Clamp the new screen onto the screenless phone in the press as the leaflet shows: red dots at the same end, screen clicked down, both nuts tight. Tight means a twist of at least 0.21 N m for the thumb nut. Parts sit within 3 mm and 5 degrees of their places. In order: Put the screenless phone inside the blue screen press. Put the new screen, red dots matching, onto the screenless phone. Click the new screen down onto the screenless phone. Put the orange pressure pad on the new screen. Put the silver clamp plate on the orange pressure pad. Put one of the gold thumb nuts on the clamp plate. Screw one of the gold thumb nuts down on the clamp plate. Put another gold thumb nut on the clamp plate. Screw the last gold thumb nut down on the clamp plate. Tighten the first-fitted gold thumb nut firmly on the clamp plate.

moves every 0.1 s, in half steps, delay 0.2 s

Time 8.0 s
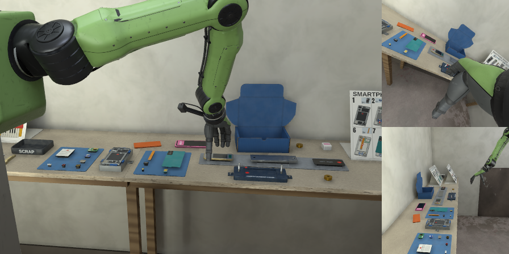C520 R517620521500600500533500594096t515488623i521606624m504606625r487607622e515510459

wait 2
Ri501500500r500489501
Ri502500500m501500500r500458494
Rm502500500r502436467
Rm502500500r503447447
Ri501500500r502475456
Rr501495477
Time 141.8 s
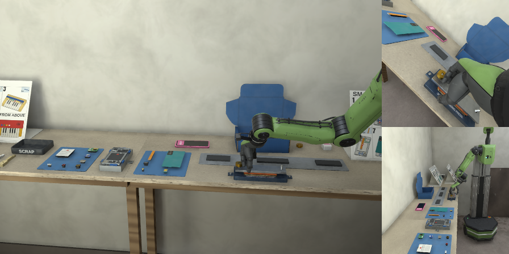C520 R551659574500600500488500599036t515519624i521566624m507574625r490540566e629616554

R483502500498498501500i504511502
R474502499496496501500i504513502
R468502499496496501500i504515502
R467504501496496501500i503517502
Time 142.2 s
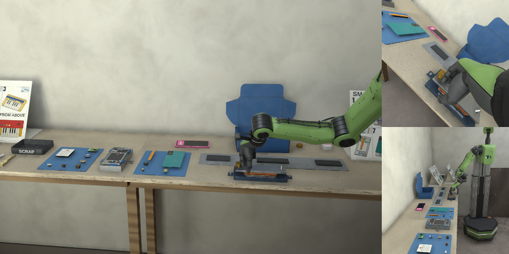C520 R550658574499600499487501599035t515519624i523565624m507574625r490540566e627616553

R463504505496494501500i503517502
R465506508i502515501m502509503
R471508513i499505500m502512504
R476508517i497494500m502515505
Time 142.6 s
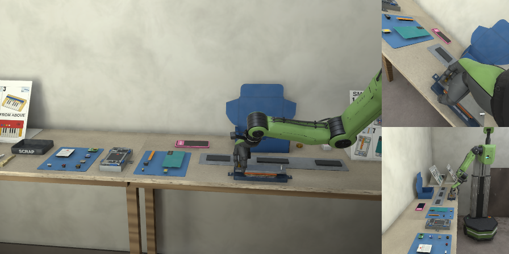C520 R544658573499600497484503599038t515519624i527581626m506564622r490540566e623616551

R487510522i497491499m501517505
R494510525502502499500m501518505
R509510526504504499500m500518504
R518506519504504499500i500499500
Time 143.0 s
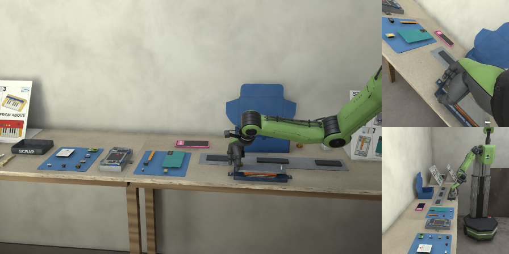C520 R540658576499600497484503599039t515519624i524576625m508571625r490540566e620615551

R520500510504504499500m499497499
R523498505504504499500m499491498
R525500504504504499500m499490498
R525502504504504499500
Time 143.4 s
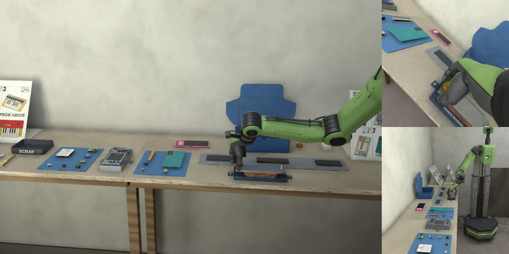C520 R544659580499600499487501599044t515519624i524575625m507582627r490540566e623615553

R526502501i499498500m500496499
R528502496504502499500
R526500491502502499500m500499500
R522500486i499494500
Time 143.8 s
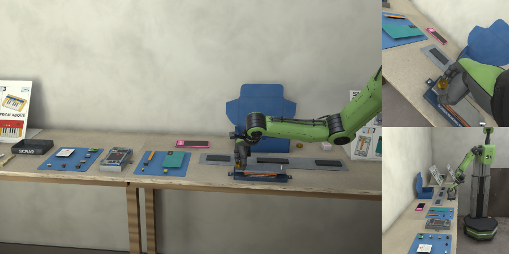C520 R548659581500600501489499599042t515519624i525577625m506575625r490540566e626615555

R514500480
R504500475498498501500i499495500
R492500477496496501500
R482498479496496501500i500494499
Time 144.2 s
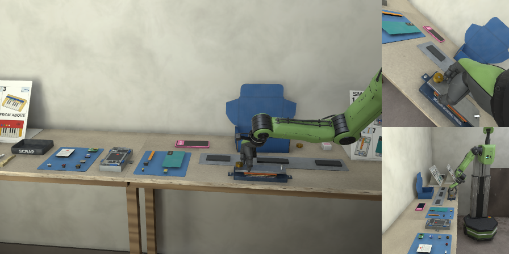C520 R553659579500600502490498599040t515519624i523576626m506574625r490540566e630615556

R475498484496496501500
R466498487496494501500
R461498493496494501500i503501500
R463502497496494501500i503507501
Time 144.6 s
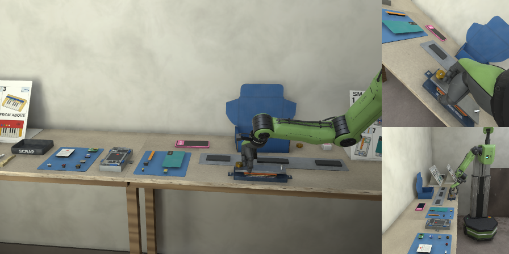C520 R552659575500600499488501599036t515519624i521567624m506574625r490540566e628616553

R464504500496494501500i503509502m501503501
R463508505496494501500i503510502m502507502
R467508510i502508501m502511503
R471510513i500502500m502515504
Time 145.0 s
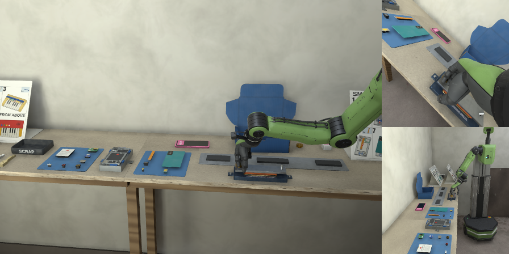C520 R546658573499600497485503599033t515519624i524569624m505566623r490540566e624616552

R480510520i499499500m502517505
R491508529502502499500m501518505
R505508538504504499500i499499500m500516504
R512502538506506498500
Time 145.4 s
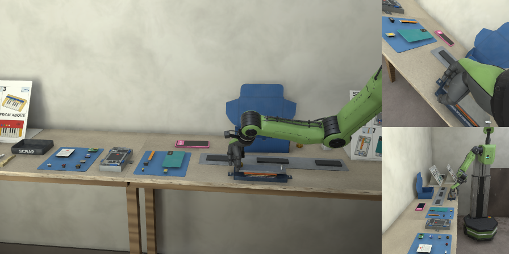C520 R540658575499600496483503599037t515519624i525575625m507569623r490540566e620616551

R509490524m499496499
R501478508503502497500m499491498
R498466501503500497500m499491498
R499462498503500497500
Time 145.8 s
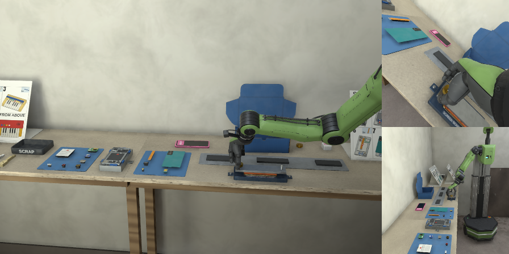C520 R542658583500600499487501599043t515519624i524574626m507581627r490540566e620614553

R500474500
R500488500
hold
hold
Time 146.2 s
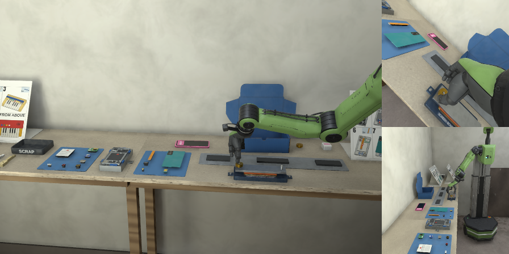C520 R542652583502600501487499599040t515519624i524574626m506575625r490540566e619612555

hold
R507496489499498498500t500498500i500502500m500502500
R515490477501496496500
R522484467501494496500
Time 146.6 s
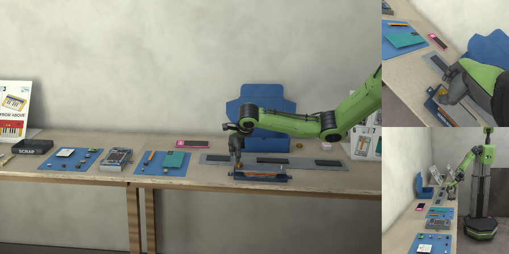C520 R542652583502600501487499599040t515519624i524574626m506575625r490540566e619612555

R525482463501494496500
R518488474501496496500
hold
hold
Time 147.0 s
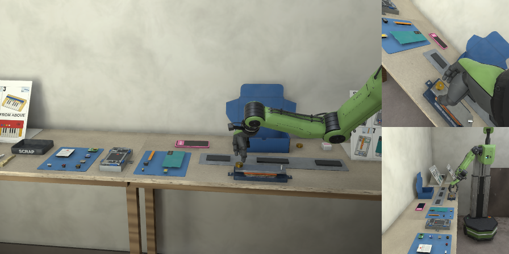C520 R547648576505600502483499599044t515517624i524576626m506576625r490540566e622613555

hold
B500500499
B500500492
B500500480
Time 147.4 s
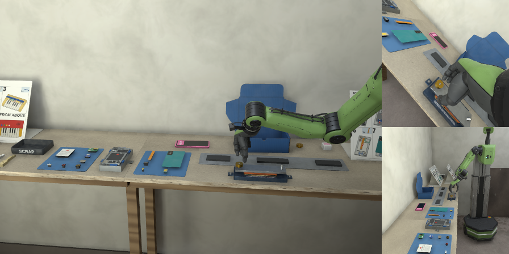C520 R547648576506600501483500598044t515517624i524576626m506576625r490540566e622614554

R501500502 B500500464
B500500450
B500500438
R503500501 B500500430
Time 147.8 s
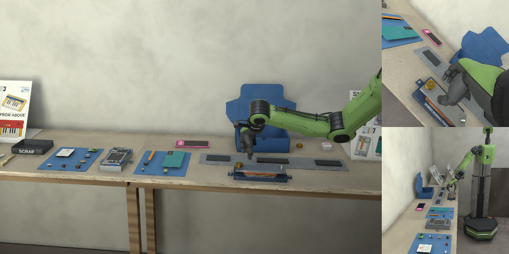C520 R558648586506600501492499600044t515517624i524576626m506576625r490540566e630614558

B500500425
B500500423
B500500424
B500500429
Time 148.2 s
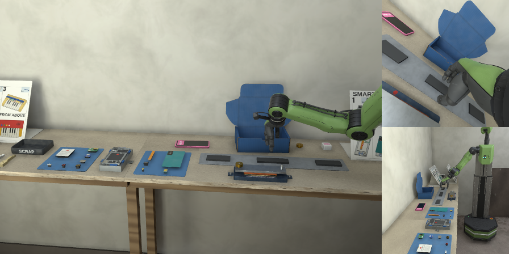C520 R586648606506600500513499599044t515517624i524576626m506576625r490540566e651614563

B500500438
B500500448
R499498499 B500500461
B500500475
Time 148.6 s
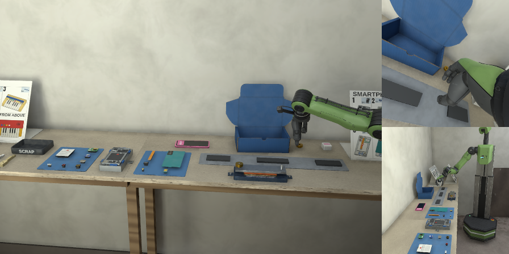C520 R614648618506600499531499595044t515517624i524576626m506576625r490540566e670614564

hold
R497500497
hold
hold
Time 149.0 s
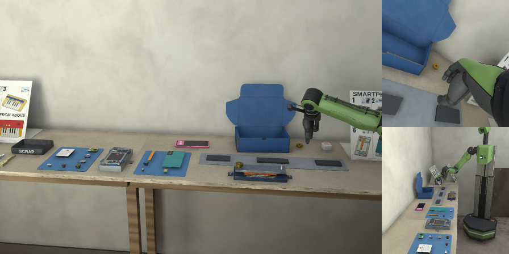C520 R621648620506600498535500594044t515517624i524576626m506576625r490540566e675614564

hold
R500500503
R501502521
R501504543500500497500
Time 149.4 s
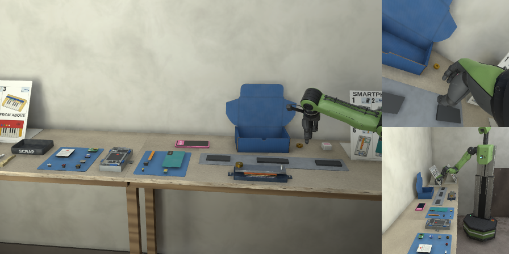C520 R620648620506600498535500594044t515517624i524576626m506576625r490540566e674614564

R503506565500500497500
R504508579500500497500
R506508586
R508508587
